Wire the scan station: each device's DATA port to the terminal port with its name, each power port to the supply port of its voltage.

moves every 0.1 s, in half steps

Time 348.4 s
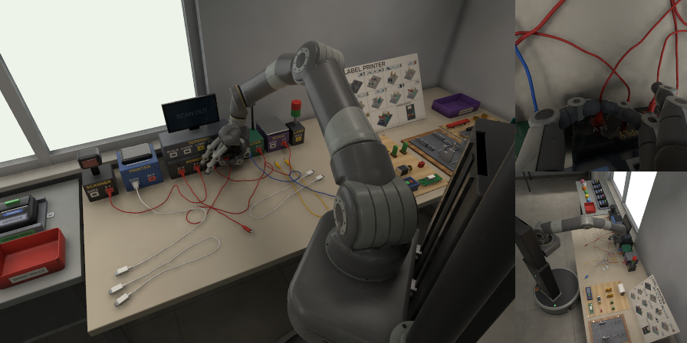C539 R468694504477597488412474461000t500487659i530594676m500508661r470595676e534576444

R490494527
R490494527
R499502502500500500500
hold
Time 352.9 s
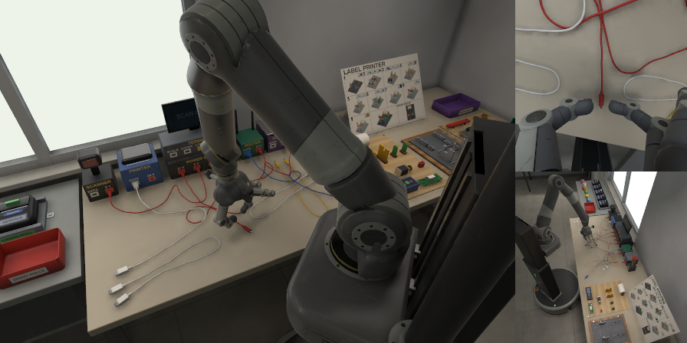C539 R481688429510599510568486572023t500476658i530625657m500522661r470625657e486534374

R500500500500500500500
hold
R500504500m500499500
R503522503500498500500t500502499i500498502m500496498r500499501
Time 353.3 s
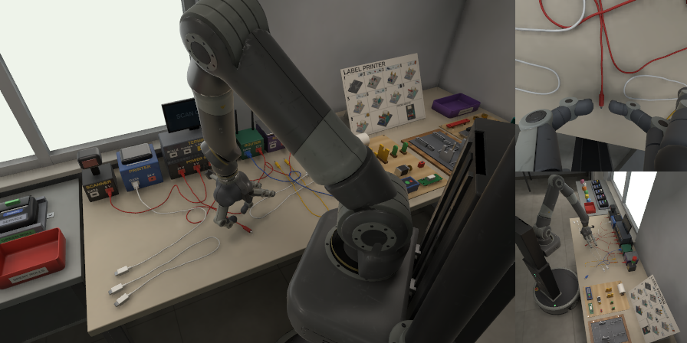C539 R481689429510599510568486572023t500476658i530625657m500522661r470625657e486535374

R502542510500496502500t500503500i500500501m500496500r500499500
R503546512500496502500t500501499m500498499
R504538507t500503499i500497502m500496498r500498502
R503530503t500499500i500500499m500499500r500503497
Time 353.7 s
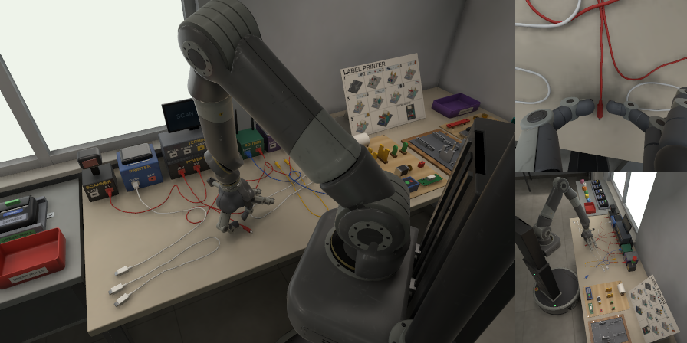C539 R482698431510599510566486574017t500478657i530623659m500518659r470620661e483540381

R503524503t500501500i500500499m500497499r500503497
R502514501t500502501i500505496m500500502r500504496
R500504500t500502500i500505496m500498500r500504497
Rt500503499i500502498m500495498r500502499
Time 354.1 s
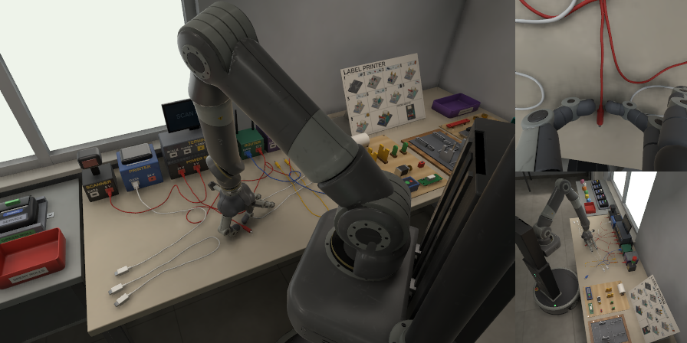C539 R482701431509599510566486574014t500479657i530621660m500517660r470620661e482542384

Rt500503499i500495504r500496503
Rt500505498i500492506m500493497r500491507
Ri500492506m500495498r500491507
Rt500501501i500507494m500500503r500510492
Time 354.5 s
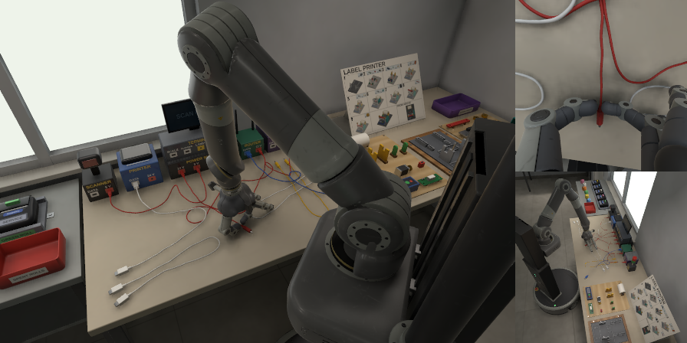C539 R482701431509599510566486574003t500483656i530615665m500510657r470611668e482542384

Rt500503502m500499504
Rt500503502m500499503
Rt500504501m500496501
Rt500505500
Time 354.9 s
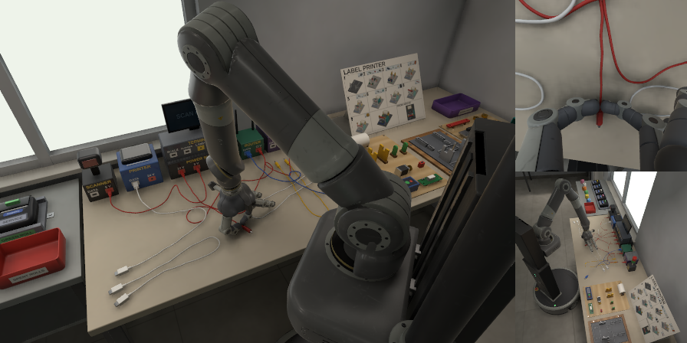C539 R482701431509599510566486574000t500486658i530624657m500509660r470622659e482542384

Rt500505500
Rt500501499m500497498r500502498
Rt500503498i500496503m500494496r500499500
Ri500493506m500493496r500496503
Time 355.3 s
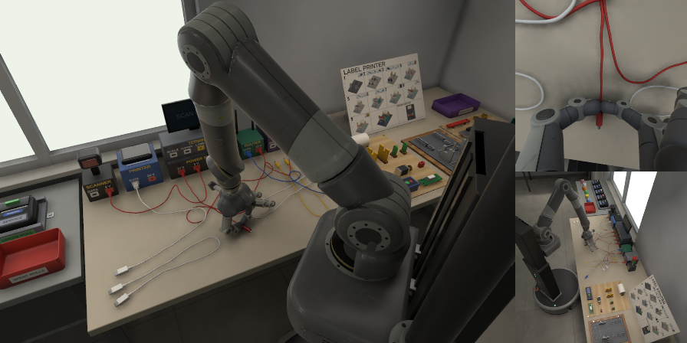C539 R482701431509599510566486574000t500488658i530624658m500508660r470621660e482542384

Ri500493506m500492496r500495504
R500494500500498500500t500504498i500492506r500496503
R497470503500492500500t500505497i500492506m500491495r500497502
R489446505500484500500i500492506r500497502
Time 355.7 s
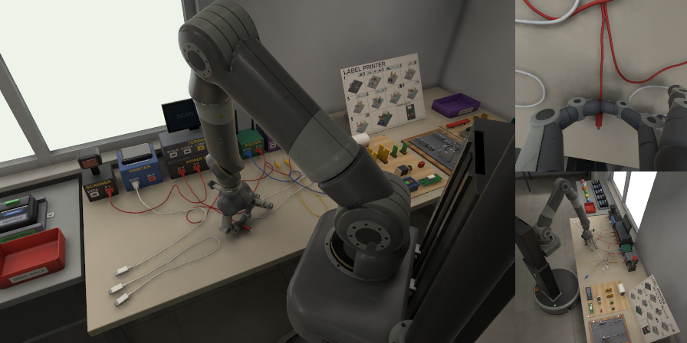C539 R481698431509599510564486575000t500488658i530614665m500507660r470611668e484540383

R466452514498460500500i500492505r500498501
R444472525498436499500i500492505m500490495
R430486533498426499500i500493504r500502499
R423488532498424499500i500492504
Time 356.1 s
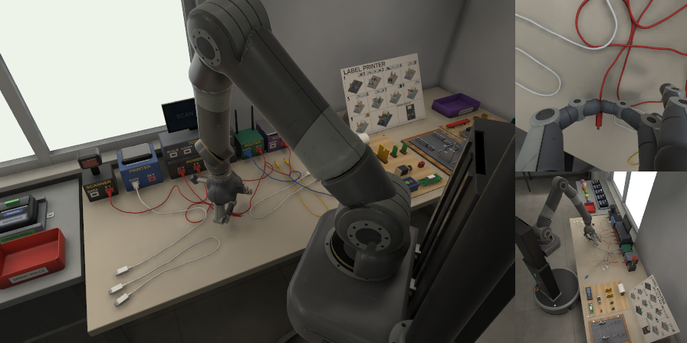C539 R470691436504599512527487595000t500488658i530605671m500507661r470604673e488537382

R423488532498424499500t500506496m500490494
R422490535498426499500i500494503r500502498
R422490537498426500500i500494502
R424490534498426500500
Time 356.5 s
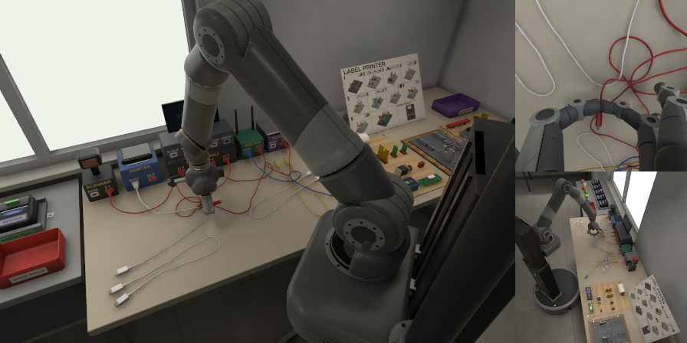C539 R453688444499599511469489595000t500488658i530597675m500507661r470604673e489539390

R426488534498426500500
R424488534498426500500
R422490535498426500500
R422490535498424500500
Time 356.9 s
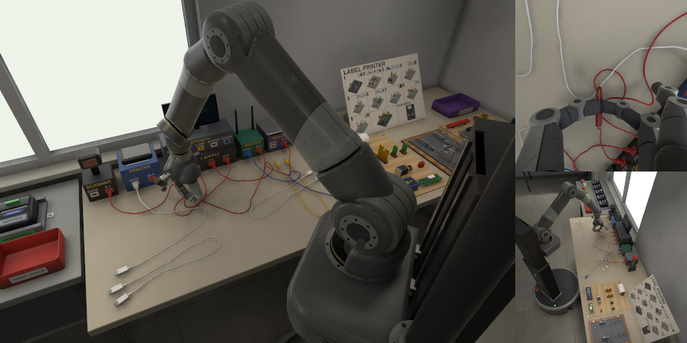C539 R436686451494600507422491562000t500488658i530594676m500507661r470602674e490545401

R424490534498424500500
R424490536498426500500
R422490535498426500500
R424492534498426500500
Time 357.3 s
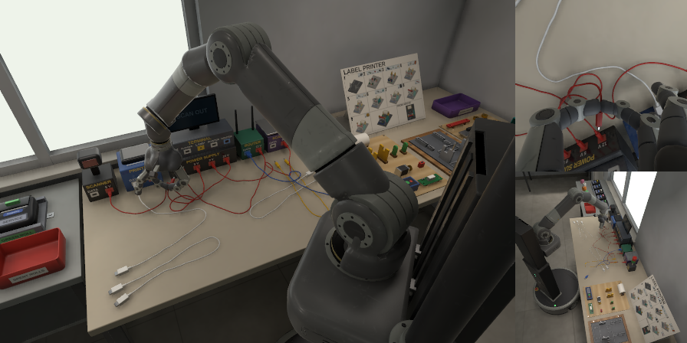C539 R418684459492600501401492509000t500488658i530594676m500507661r470602674e488557411

R434502534500430500500
R446516531500440500500
R463530525500458500500
R478542521500476502500
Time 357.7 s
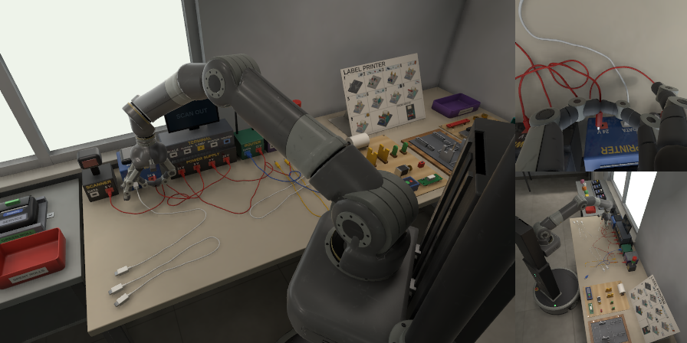C539 R407687466494600497407493465000t500488658i530594676m500507661r470602674e484574418

R486548518500484502500
R491546516500486500500
R496528509
R499508502502498501500
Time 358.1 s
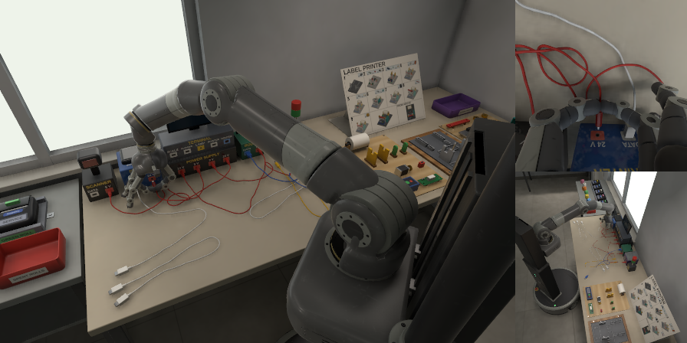C539 R404696469494600496410493456000t500488658i530594676m500507661r470602674e481585420

hold
hold
hold
hold
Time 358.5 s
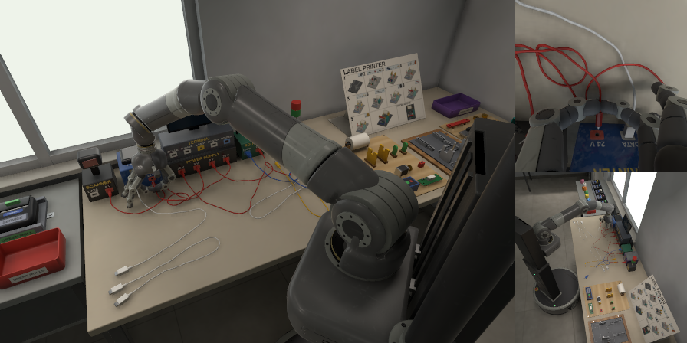C539 R404696469494600497411493456000t500488658i530594676m500507661r470602674e481584420

R500500502
R499500504
R499498506
R498498509
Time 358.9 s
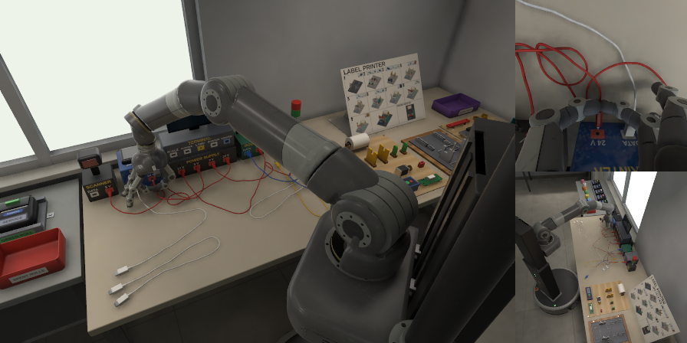C539 R404696470494600497411493456000t500488658i530594676m500507661r470602674e481585420

R498498509
R497500507
R497500507
R497504507
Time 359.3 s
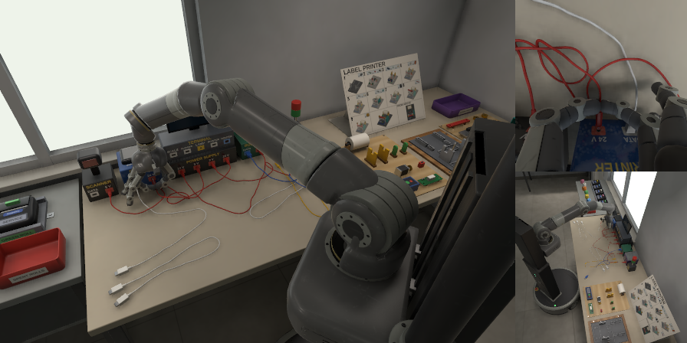C539 R404695472494600497411493456000t500488658i530594676m500507661r470602674e481587420

R496506507
R496506507
R497502505
R497496505
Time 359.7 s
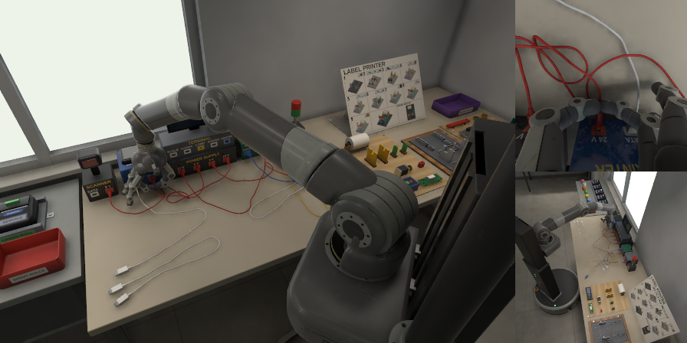C539 R403697473494600497411493456000t500488658i530594676m500507661r470602674e480590420

R497492505500496500500
R497490507500492500500
R496488507500490500500
R496488509500490500500
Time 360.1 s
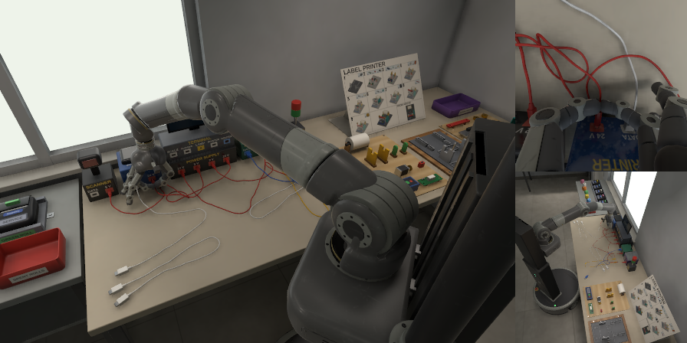C539 R402695473494600496413493452000t500487658i530594676m500507661r470602674e480591420

R494490512
R495492515502496501500
R496494517
R495494522
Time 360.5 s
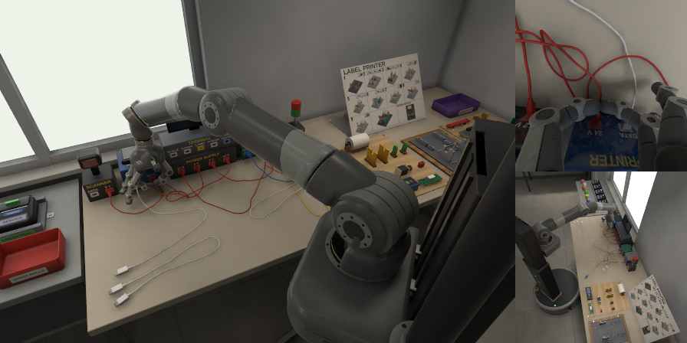C539 R402694473494600495415493449000t500487659i530594676m500507661r470602674e479592420

R493494524
R494494528
R494494528t500506496i500501500m500491495
R494492528i500503499r500508495
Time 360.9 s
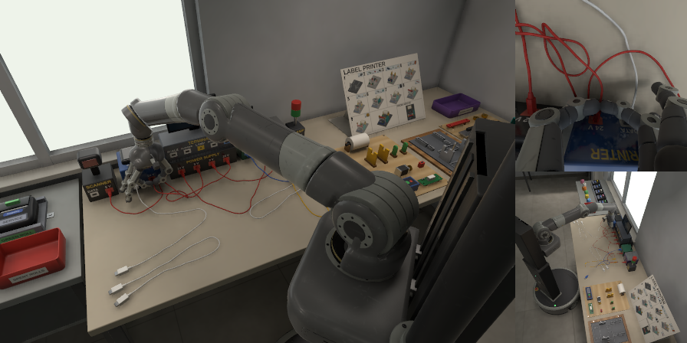C539 R401694476494600495414493449000t500486660i530594676m500508661r470602674e479597420

R493494524t500505496i500505498m500493496r500509494
R492494527t500505497i500508496r500510493
R499504502500500500500i500509496r500509494
Ri500508496r500509494
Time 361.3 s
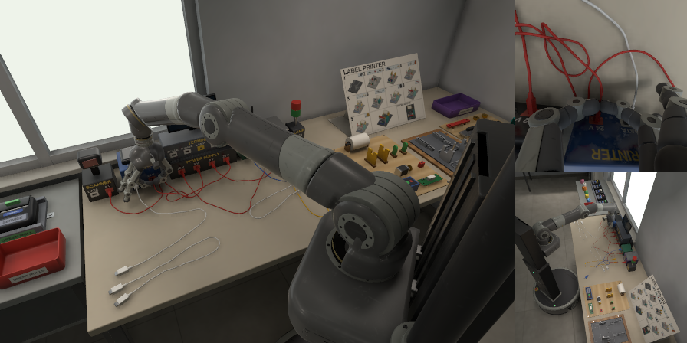C539 R401694476494600495414493449000t500486659i530602672m500507661r470607671e478597420

hold
hold
Rt500507496i500498501m500492495r500500499
Ri500496502m500491495r500499501
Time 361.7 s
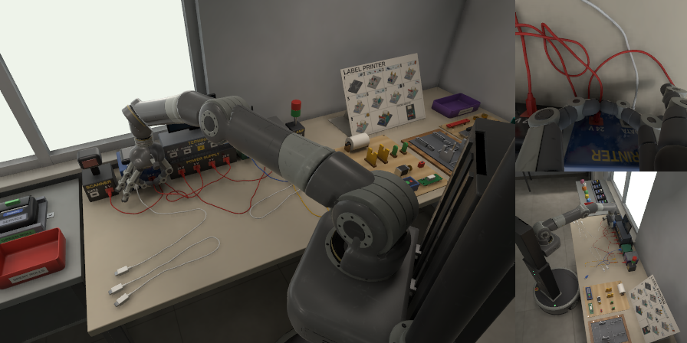C539 R401694476495600495414493449000t500486659i530606670m500508661r470613667e478597420

Rt500508496i500494503m500490495r500498501
R499500502i500493504m500490494r500499500
R500500500r500501499
Rt500505497i500503498m500494496
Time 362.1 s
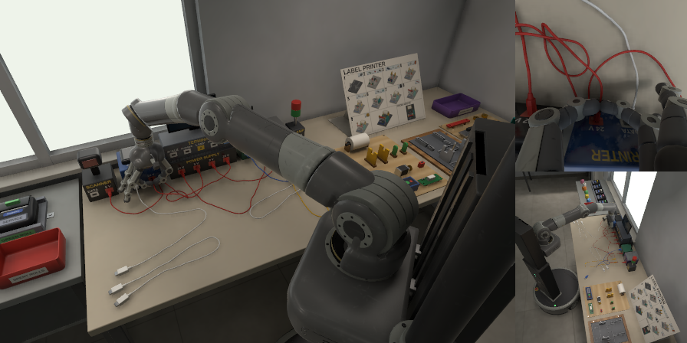C539 R401694476495600495414493449000t500486659i530599674m500508661r470605672e479597420

Rt500499498i500516490m500503498r500509494
Rt500495498m500509499r500515489
Rt500494499i500516489m500510500r500514489
Ri500512491r500508494
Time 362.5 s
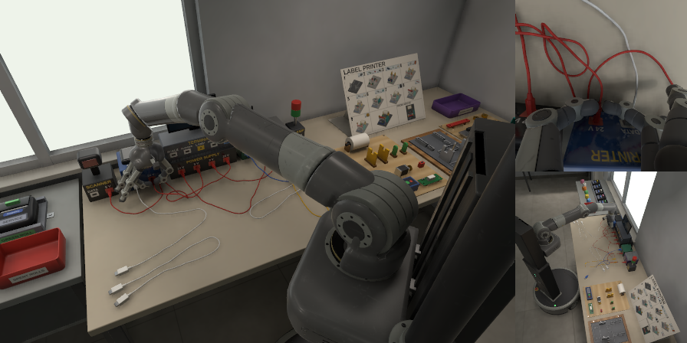C539 R401694475494600495414493449008t500483658i530615665m500514660r470617664e479597420

Rt500496500i500509493m500503500r500505496
Rt500499500i500506495r500505496
R501496498t500497500m500503500r500505495
R505474486500496500500t500496500m500505500r500504496
